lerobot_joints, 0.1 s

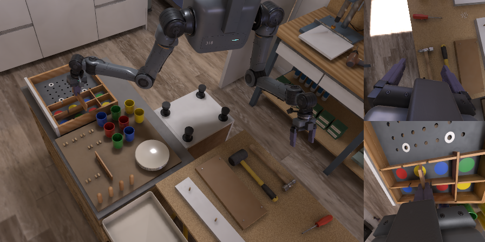R joints 0 14 121 83 -11 -89 52, -135 -708 141, 5 -16 -99, -33 93 -16, 5. L joints 10 -3 8 110 -3 -90 -6, 558 280 305, 50 -1 -87, 0 -100 1, 94. Torso joints 580. Camera 1136 -646 1443, -57 27 -78, 30 95 11
{"right_j1.pos": -0.4, "right_j2.pos": 14.1, "right_j3.pos": 120.6, "right_j4.pos": 83.4, "right_j5.pos": -11.2, "right_j6.pos": -89.2, "right_j7.pos": 51.6, "right_grip.pos": 5, "left_j1.pos": 10.0, "left_j2.pos": -3.2, "left_j3.pos": 7.9, "left_j4.pos": 110.3, "left_j5.pos": -2.6, "left_j6.pos": -90.1, "left_j7.pos": -5.8, "left_grip.pos": 100, "t1.pos": 579.7}

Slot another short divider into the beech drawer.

{"right_j1.pos": -1.1, "right_j2.pos": 14.4, "right_j3.pos": 122.2, "right_j4.pos": 80.9, "right_j5.pos": -11.5, "right_j6.pos": -87.1, "right_j7.pos": 50.3, "right_grip.pos": 0, "left_j1.pos": 10.0, "left_j2.pos": -3.1, "left_j3.pos": 7.8, "left_j4.pos": 110.2, "left_j5.pos": -2.6, "left_j6.pos": -90.1, "left_j7.pos": -5.7, "left_grip.pos": 100, "t1.pos": 579.8}
